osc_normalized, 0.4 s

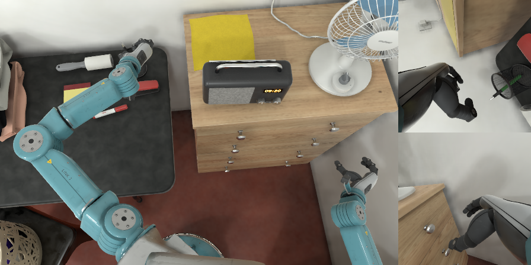R 724 -154 110, 56 56 -61, 70 -71 0, 75, tips 15 2 124, 21 92 125, 4 92 125. L 546 648 211, 18 85 -50, -98 21 0, 28, tips 16 -17 106, 16 -77 108, 6 -44 74. Camera 236 86 1059, 25 21 -95, 64 -77 -1

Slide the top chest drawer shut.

done
